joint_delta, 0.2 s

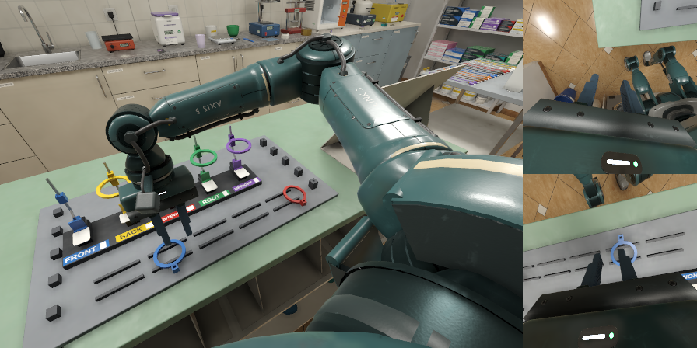R joints 103 36 -106 107 -72 82 -102, 393 -120 97, -19 3 -98, 19 98 0, 29. L joints 119 66 -93 118 112 -105 25, 360 280 248, 0 0 -100, -50 -87 0, 40. Torso joints 367. Base. Head -43 40. Camera 91 -58 465, 56 -52 -64, -68 -73 0

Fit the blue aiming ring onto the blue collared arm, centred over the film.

R472468497510487470538500 B500500500 E501500
